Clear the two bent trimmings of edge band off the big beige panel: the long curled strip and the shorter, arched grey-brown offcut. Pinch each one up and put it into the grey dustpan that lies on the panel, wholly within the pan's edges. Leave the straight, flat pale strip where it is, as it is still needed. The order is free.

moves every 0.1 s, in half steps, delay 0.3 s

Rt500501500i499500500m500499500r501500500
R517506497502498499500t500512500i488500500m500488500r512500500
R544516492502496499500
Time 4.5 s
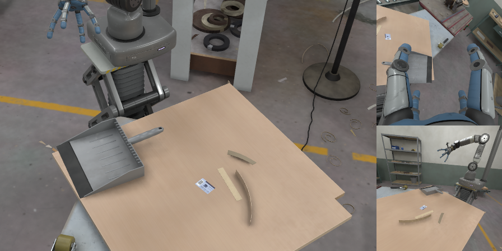C545 R427719560508563422402520507126t500427623i572500623m500572623r428500623e459671660

R570526486503494498500t500511499i489500499m500489499r510500499
R589534483505492497500t500507499i490500499m500490499r510500499
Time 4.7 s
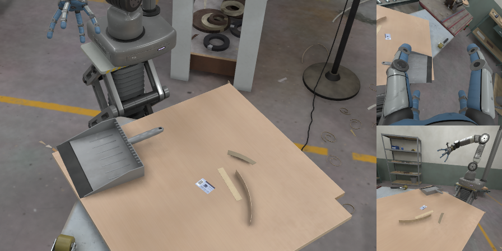C545 R427720560508563422402520507126t500428623i572500623m500572623r428500623e459671660

R598538482507490496500t500506500i489500500m500489500r511500500
R600538483509488495500t500505500i488500500m500488500r512500500
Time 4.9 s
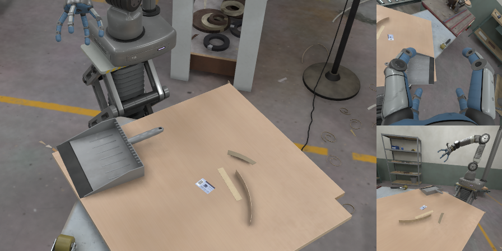C545 R433722558509563423402521505110t500438624i562500624m500562624r438500624e459671661

R599538481510486494500t500505500i488500500m500488500r512500500
R601538480510484494500t500506500i488500500m500488500r512500500
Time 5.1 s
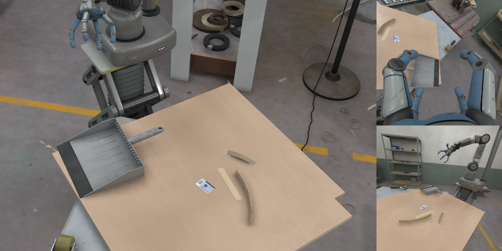C545 R446727556513566426402522502098t500443623i555500623m500555623r445500623e457671662

R601538480510484494500t500508500i488500500m500488500r512500500
R600538483510484494500t500509500i488500500m500488500r512500500
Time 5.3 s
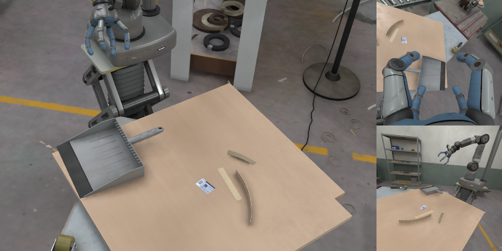C545 R457731554518568429403523498088t500446623i548500623m500548623r452500623e455671659

R599538481510484494500t500509500i495500500m500495500r507500500
R601538480510482494500t500510500i495500500m500495500r505500500
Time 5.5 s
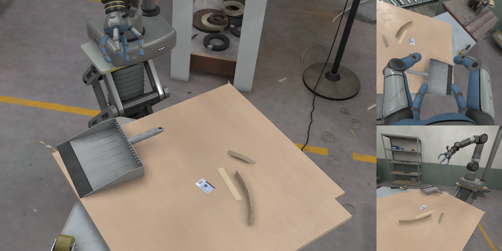C545 R465735553522570432403525494080t500449623i543500623m500543623r457500623e454671657

R601538480512482493500t500512500i496500500m500496500r504500500
R601536480512482493500t500504499i492500498m500492498r507500498
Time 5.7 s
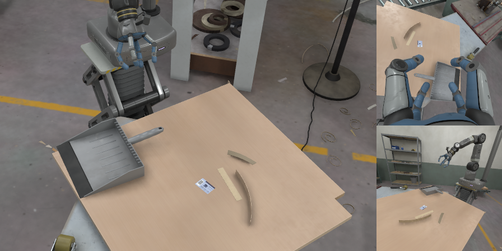C545 R476739551527572436404527490068t500455623i536500623m500536623r464500623e454670651

R599536481512484493500t500514496i475500491m500475491r525500491
R599536481510484494500t500505499i493500498m500493498r507500498
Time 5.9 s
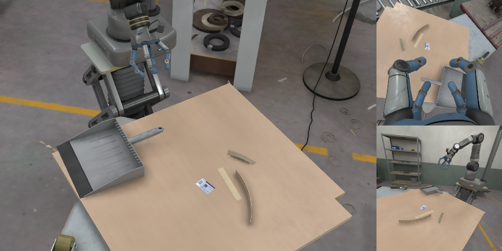C545 R490745548533575442406530484058t500462623i534500623m500534623r467500623e456671641

R601536480510484494500t500516495i483500493m500483493r518500493
R601536480510484494500t500497502i513500504m500513504r487500504
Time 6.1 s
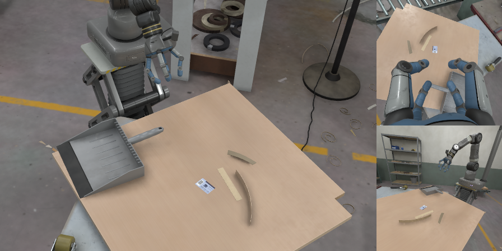C545 R501749546538576448407532480046t500466622i526500621m500526621r474500621e460673633

R601536480510484494500
R599536481510484492500r485500505
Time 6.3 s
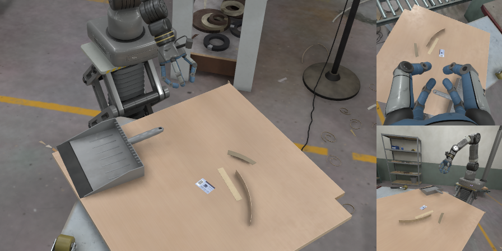C545 R512753544542578453409534476032t500473621i519500619m500519619r481500619e464676626

R598534480508486493500i507500502m500507502
R600532479506488494500
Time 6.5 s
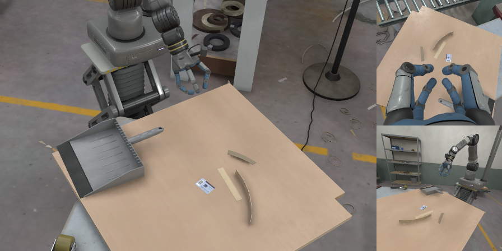C545 R521757543545579458411536473033t500474621i521500620m500521620r480500620e467678623

R597530481507490496500
R589528483507492496500
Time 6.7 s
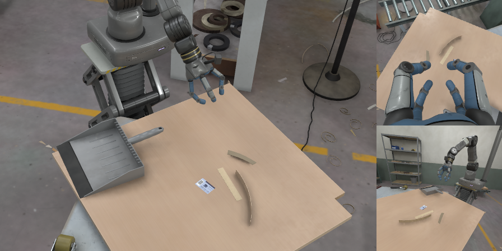C545 R532761541549579463413539470047t500469623i530500622m500530622r470500623e472683617

R576524485
R562518488
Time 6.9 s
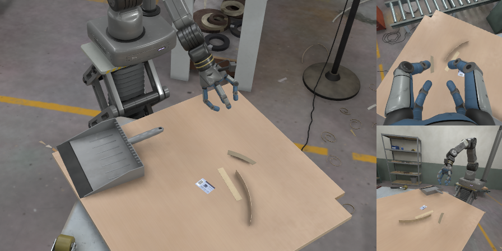C545 R545766539551580468415541467049t500469623i531500623m500531623r469500623e481692609

R540510494
R517502497
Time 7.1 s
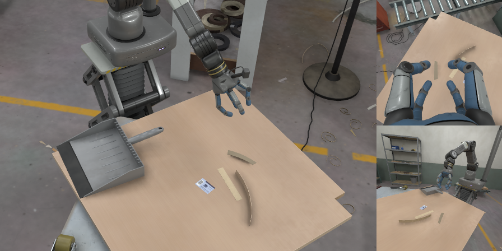C545 R554769537552580470416542466049t500469623i531500623m500531623r469500623e486699606

R499498498
hold
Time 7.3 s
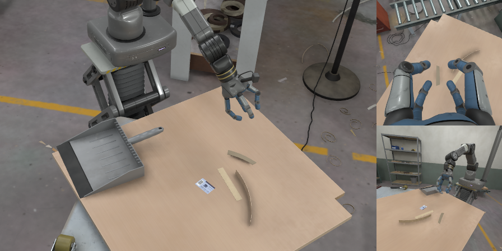C545 R559770536552580471416543466049t500469623i531500623m500531623r469500623e488702605

hold
hold
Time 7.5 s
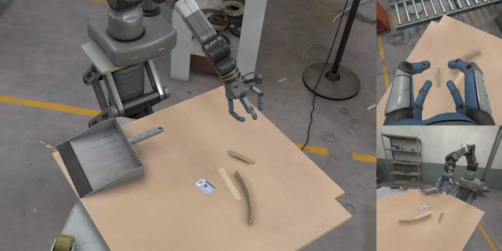C545 R560771536553580470416543466049t500469623i531500623m500531623r469500623e490704605

hold
R496494500
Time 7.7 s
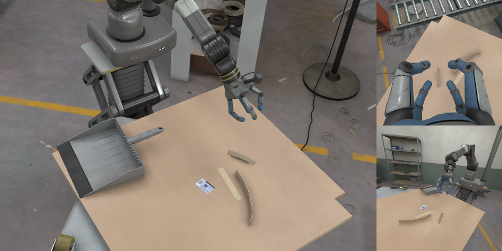C545 R560770536553580470416543466049t500469623i531500623m500531623r469500623e490704605

hold
hold
hold
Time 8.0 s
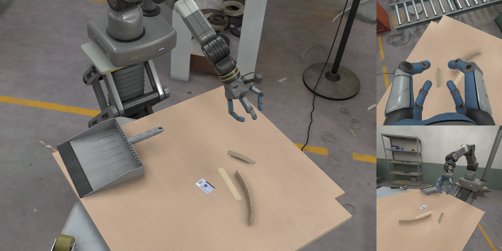C545 R560770536553580470416543466049t500469623i531500623m500531623r469500623e490704605

hold
R497504502e499508498
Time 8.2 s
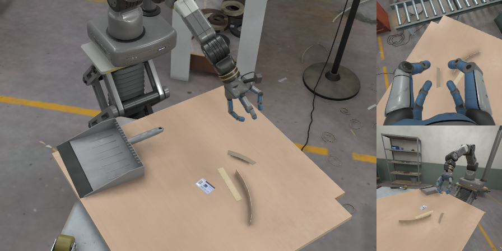C545 R560770536553580470416543466049t500469623i531500623m500531623r469500623e489704605

R497516502e500518500
R497528502e499532498
R497538499e499542498
R497548499e501548497
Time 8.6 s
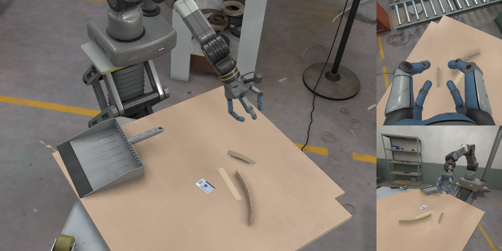C545 R560771536553580470416543466049t500469623i531500623m500531623r469500623e489704605

R498546501e501546497
R497540502e500542500
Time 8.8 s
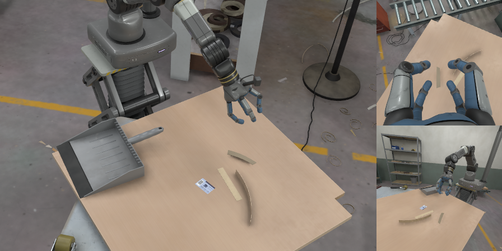C545 R559774536553580470416543466049t500469623i531500623m500531623r469500623e489707605

R497536502e500542500
R497536502e500542500
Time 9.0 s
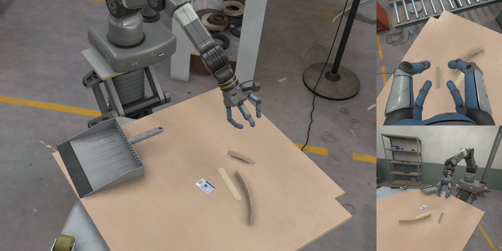C545 R559779536553580470416543466049t500469623i531500623m500531623r469500623e490712604

R498538501e500544500
R498540501e502544499
